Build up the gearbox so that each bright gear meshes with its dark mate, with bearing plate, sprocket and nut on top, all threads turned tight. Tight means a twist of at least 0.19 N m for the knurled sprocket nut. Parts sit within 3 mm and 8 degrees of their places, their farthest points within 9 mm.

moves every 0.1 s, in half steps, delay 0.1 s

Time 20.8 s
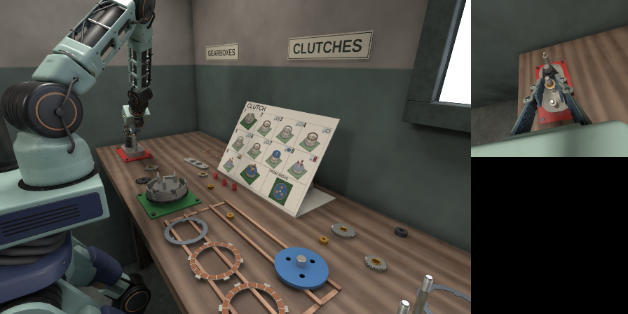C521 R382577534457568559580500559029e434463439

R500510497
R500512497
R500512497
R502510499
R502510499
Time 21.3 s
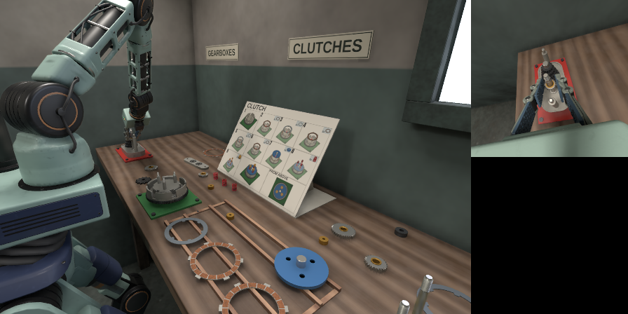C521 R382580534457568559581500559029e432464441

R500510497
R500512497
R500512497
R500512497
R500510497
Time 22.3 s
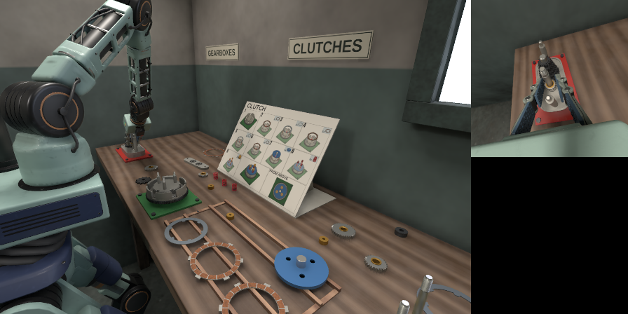C521 R382586534457568559581500559029e430467445

R500510497
R500512497
R500512497
R500510497
R499512498
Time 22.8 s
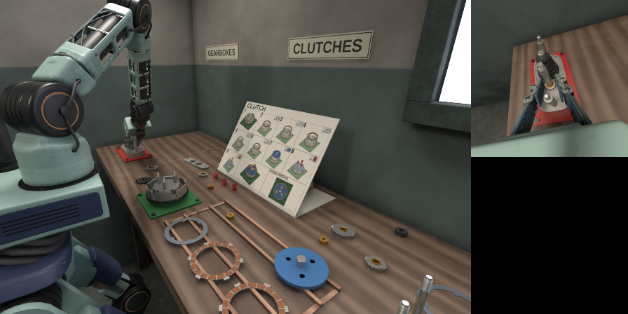C521 R382589534457568559581500559029e429469446

R500512497
R500512497
R500500500
hold
hold
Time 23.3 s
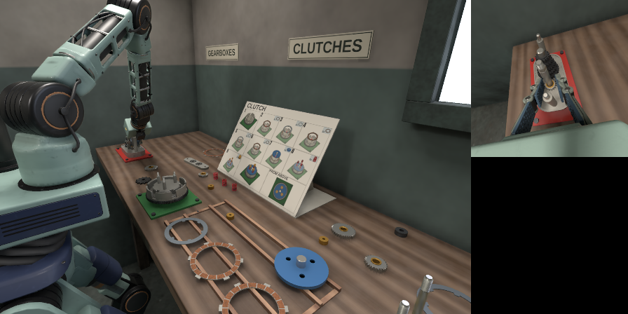C521 R382590534457568559581500559029e429469447

hold
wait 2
R499500498500500500513
hold
hold
R502500499
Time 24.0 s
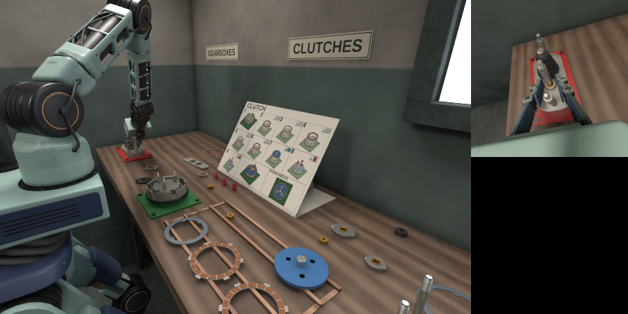C521 R382590534457568559581500559041e428469447

hold
R500500500
hold
hold
R507492490
R518482477
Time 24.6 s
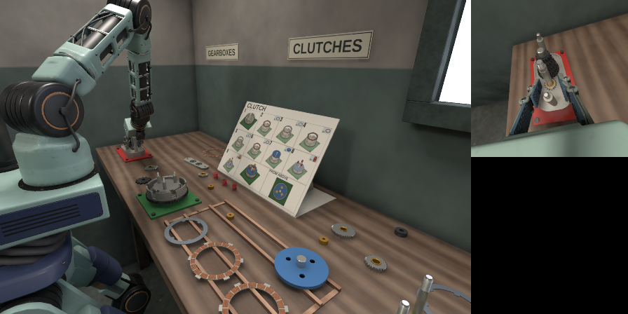C521 R383589533457568559581500559043e429468446

R535466456
R546456440500500500512
R560458433
R569470432501502502500
R579490435501504502500
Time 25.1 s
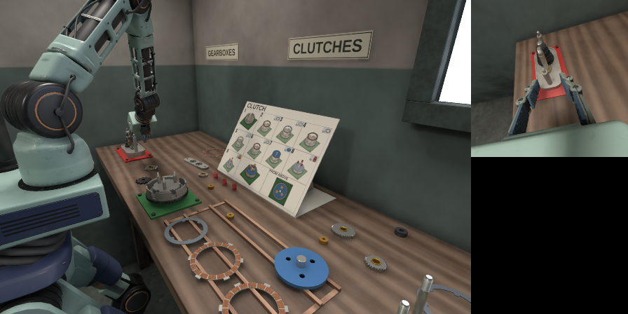C521 R395580519458568560581499559055e434458435

R585504437501504502500
R589510439502506503500
R592510440502506503500
R589510439502506503500
R588510440501506502500
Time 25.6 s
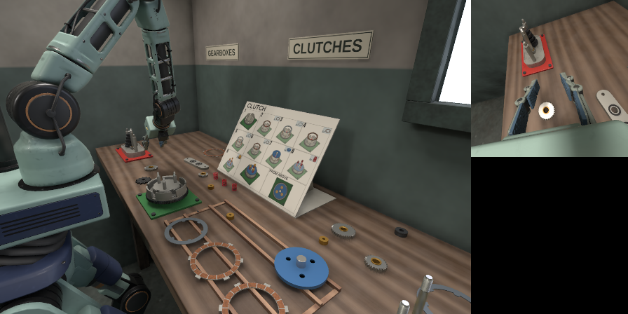C521 R418581502459566564584500554055e443455423

R589512439501506502500
R590510441501506502500
R590510441501508502500
R588510440503508500500
R589510439504506502500
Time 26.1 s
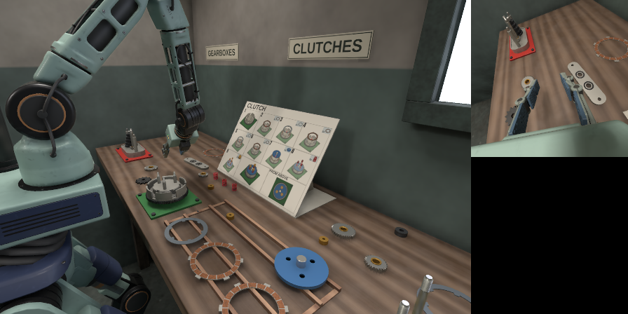C521 R443583485463564567588500548055e454456413

R592510440504506502500
R590510441501506502500
R584510443501506502500
R575510450503506500500
R563512461503506500500
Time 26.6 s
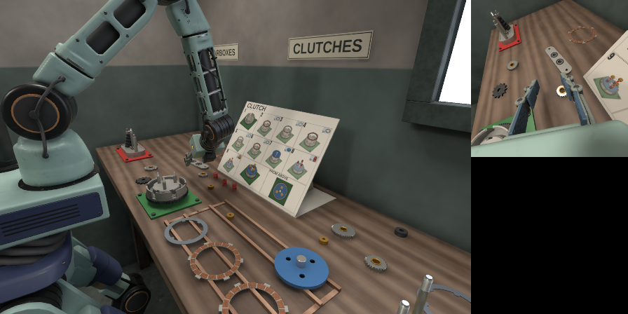C521 R469586467466561572590500543055e466461402

R541518481
R520524498500502500500
R506522508
R499514508
R497506507
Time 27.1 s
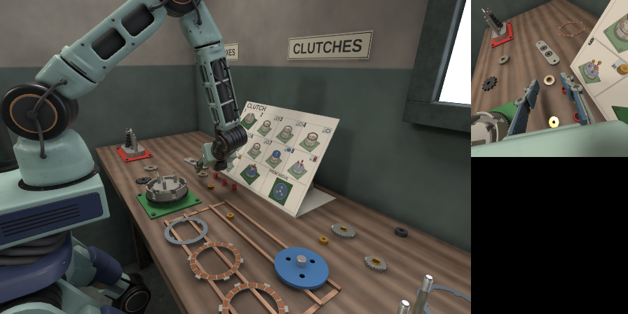C521 R474591465467560573591500541055e470466402

hold
R500500500
hold
R500500500
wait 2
R496504505500498500500
R494508512500494500500
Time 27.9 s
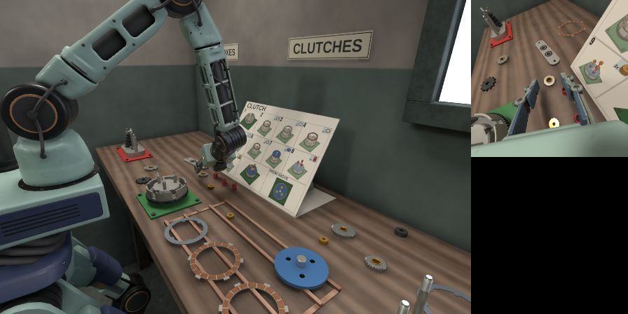C521 R474591466467560573591500541055e471467402

R490514517500488500500
R488518521500486500500
R488520518500488500500
R490520514500492500500
R496516508500496500500
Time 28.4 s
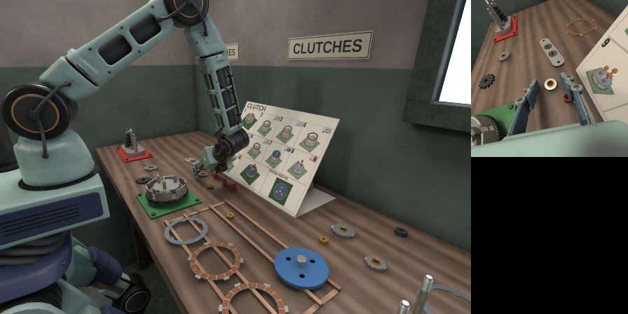C521 R471596470460560569586500550055e472471406

R498510504
R498506501
R500504500
R500502500
hold
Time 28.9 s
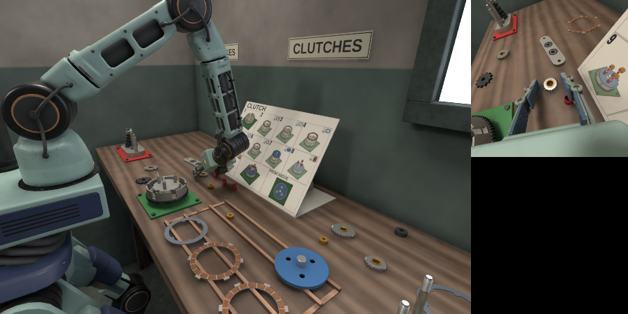C521 R471598471459560568586500551055e474474408

hold
R500500500500500500473
hold
hold
hold
hold
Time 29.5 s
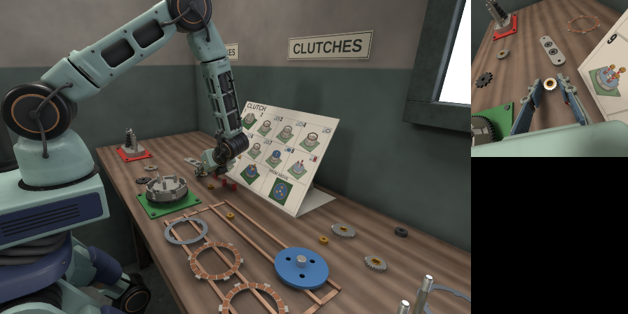C521 R471598471459560568586500551037e474474408

hold
hold
hold
R500486500
R497470502
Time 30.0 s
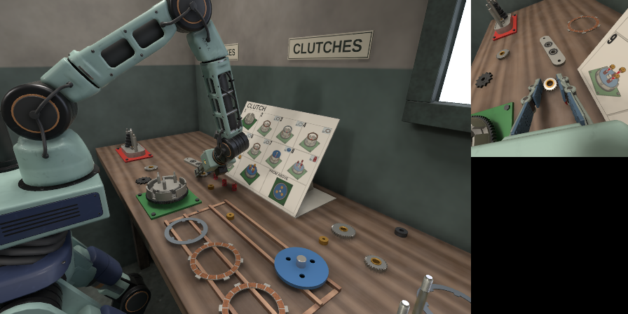C521 R471598471459560568586500551036e474474408

R485454510
R471444521500498500500
R449444536
R435448546500498500500
R425450550
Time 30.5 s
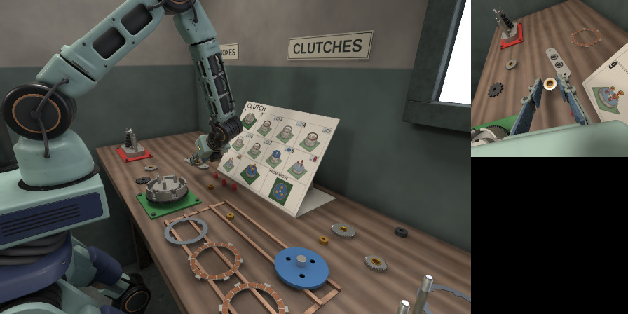C521 R464586476459561568586500552036e465463408

R422452553501498502500
R420458554
R423462554500498500500
R419464555500498500500
R419468555500498500500
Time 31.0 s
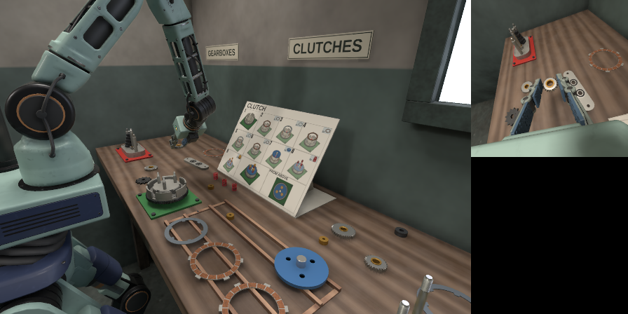C521 R443574490458561567585500553036e451453411

R419470555501498502500
R420468557501498502500
R419470555
R419472555500498500500
R417478559
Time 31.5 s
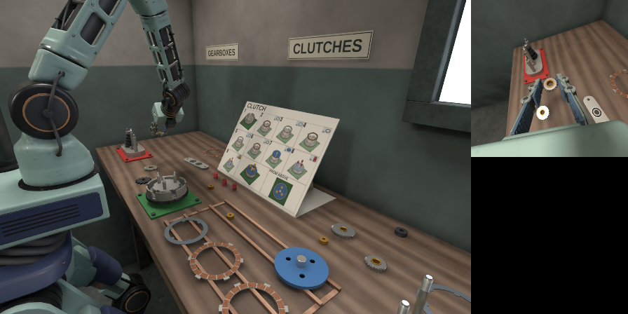C521 R419565507456561566584501555036e438448416

R417484559502498499500
R414490558
R416496557
R419504555501498502500
R424510551
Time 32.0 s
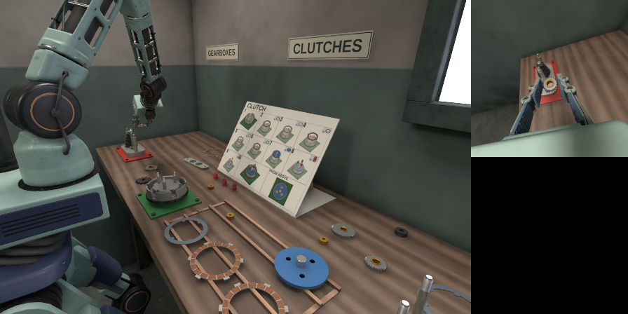C521 R398562522456561566583500556036e432450423

R440512543500500500500
R453510531
R474506518
R488502511
R495500503
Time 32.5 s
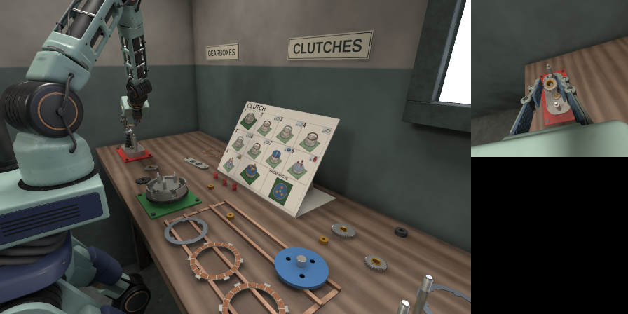C521 R383564533455561566583500556036e427455433

hold
hold
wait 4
R502502499
R503508500
R501510502
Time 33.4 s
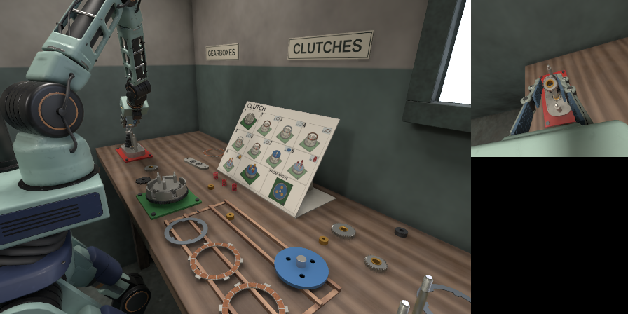C521 R382565533455561566583500556036e427455433

R501510502
R501510502
R500510500
R500510500
R500510500
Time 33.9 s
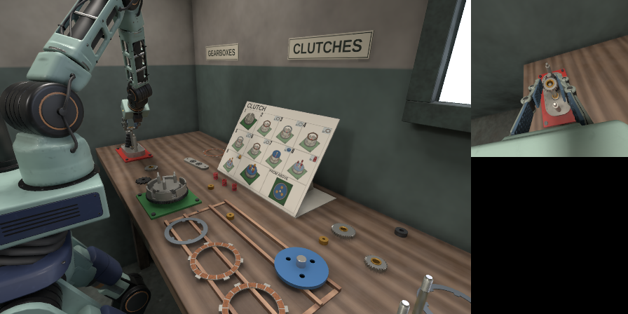C521 R383568533455561566583500556036e427456435

R500510500
R500512500
R500512500
R502510499
R502508499
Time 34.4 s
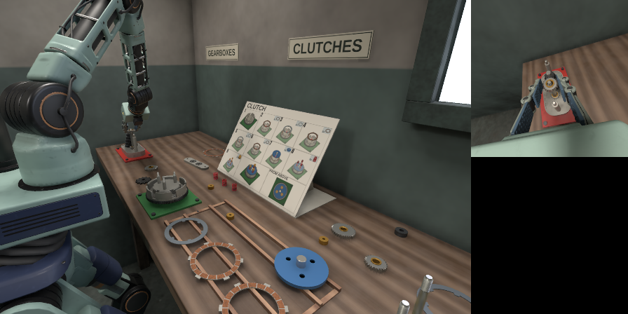C521 R382571533455561566583500556036e427458437

R502512499
R502512499
R502510499
R502510499
R502512499
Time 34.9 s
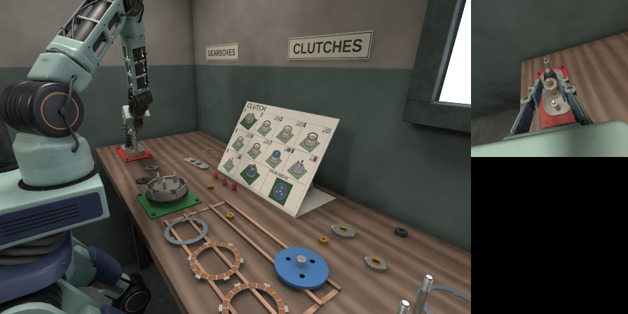C521 R382573533455560566583500556036e427459439

R502512499
R502510499
R502508499
R502510499
R502512499
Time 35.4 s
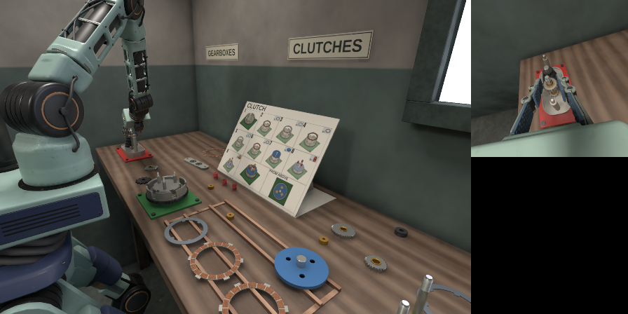C521 R382576533455560566583500556036e426461441

R502512499
R502510499
R502510499
R502510499
R502510499
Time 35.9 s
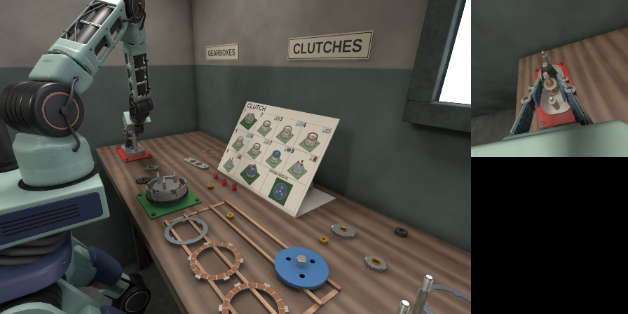C521 R382580533455560566583500556036e426464443

R502510499
R502510499
R502510499
R502510499
R502510499
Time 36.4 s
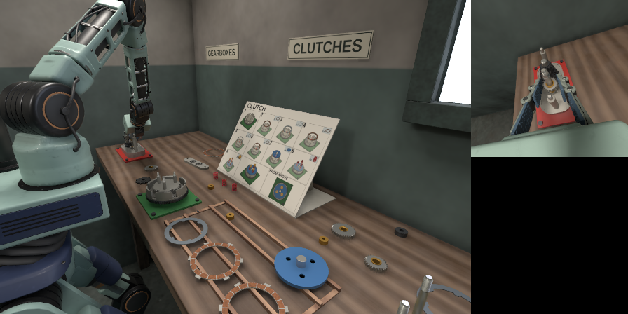C521 R382583533455560566583500556036e426465444

R502512499
R502512499
R500510500
R500508500
R502510499
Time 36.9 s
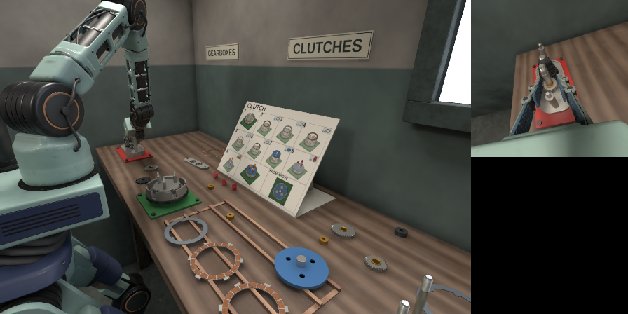C521 R382586533455560566583500556036e426467446

R502510499
R502512499
R502512499
R500500500
R500500500499500498500
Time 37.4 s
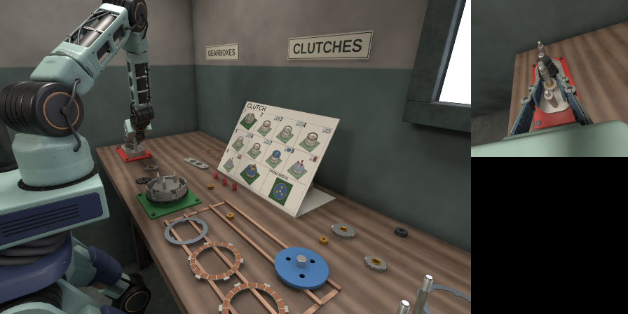C521 R383587533455560566583500556036e426468447

hold
hold
hold
hold
R502500499500500500513
hold
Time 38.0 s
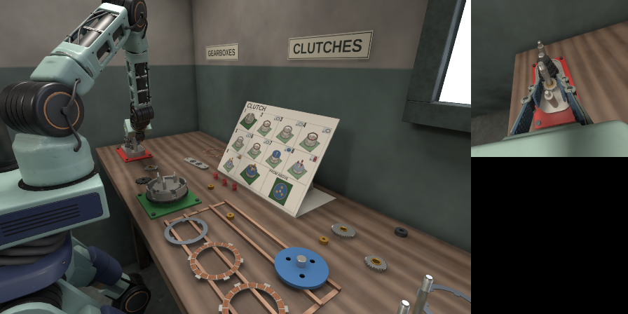C521 R382587533455560566583500556036e425468447

hold
R498500501
hold
hold
R507492490
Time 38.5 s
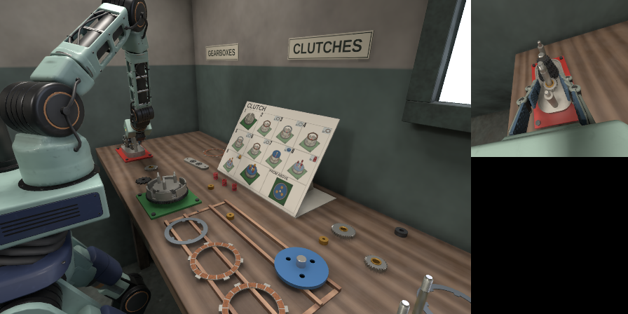C521 R383587533455560566583500556050e426468447

R517482476
R531466454
R544454437500500500512
R555450429
R562456429500498500500
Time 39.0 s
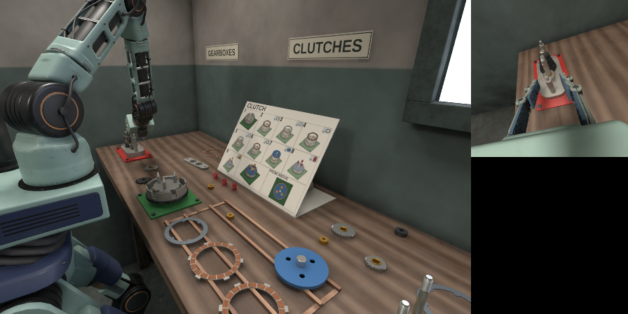C521 R391579522455560566583500556057e428460439

R570464433500496500500
R579470432
R582472432500496503500
R582474432500496503500
R583474434500496500500
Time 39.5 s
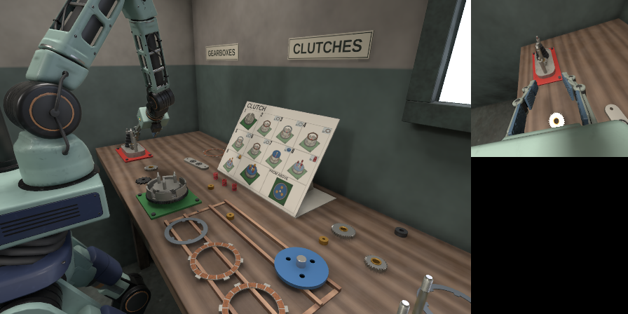C521 R413569501454560565581500558062e436448418

R581474435500496500500
R580476433
R582478432
R582480432500500500500
R585482433501502502500
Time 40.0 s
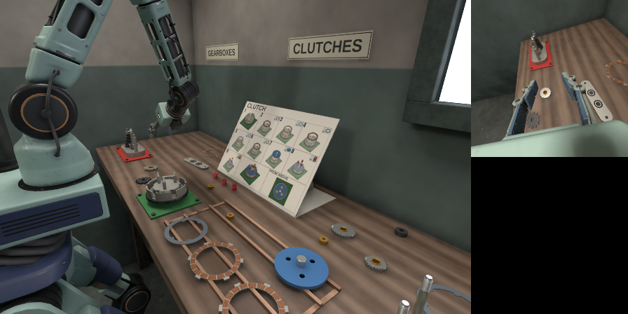C521 R435562483453560565581499559062e439444406

R584486431501506502500
R585490430500510500500
R582494429500514500500
R581498431500516500500
R581502428500520500500
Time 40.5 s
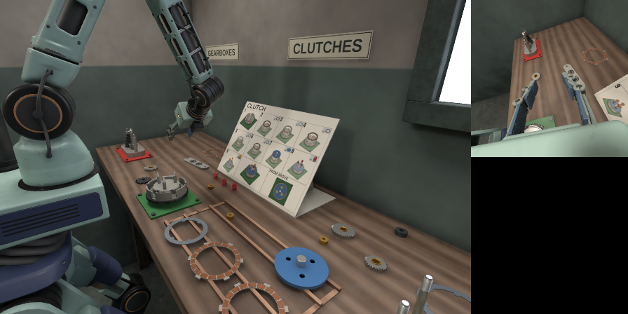C521 R457560463460559570587500550062e444443397

R581506428500522500500
R580510429500524500500
R580512429500528500500
R580514429500532500500
R580518426500534500500
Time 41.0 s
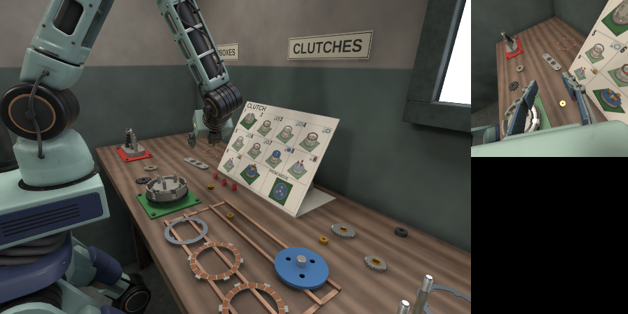C521 R477562445476558578595499530062e449445390

R580522426500534500500
R578520430500534500500
R580520429500536500500
R580520426500536500500
R579522425500536500500e528520480
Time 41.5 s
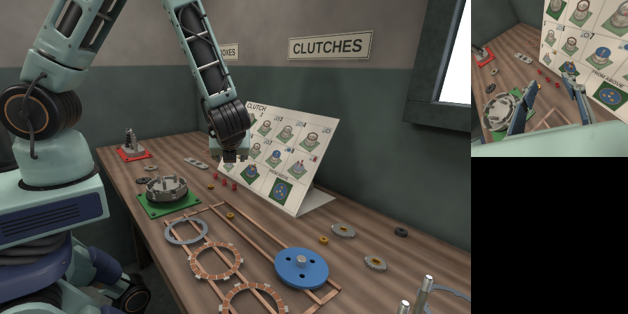C521 R501568423504558582600500495062e458450381

R579522425500536500500
R576520427499534498500
R577520426499534498500
R576522424500534500500
R575522422500532500500
